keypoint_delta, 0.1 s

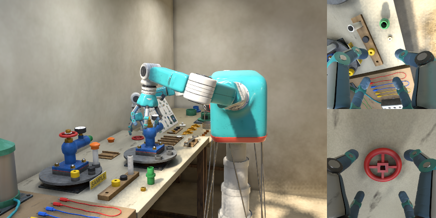R -177 558 2177, 0 100 -1, 73 -1 -68, 98, tips 0 -56 123, 55 0 124, 0 56 123, -55 0 123. L -81 330 1415, -14 99 2, 99 13 6, 62, tips 0 38 123, 37 0 123, 0 -38 123, -38 0 123. Base. Camera 605, 0 19 98, 100 2 0

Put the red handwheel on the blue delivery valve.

R500500501496500502502500496t500500500i500500500m500500501r500500500 L499500484494500501503501499t500499500i500500500m500499500r500500500 B500500500
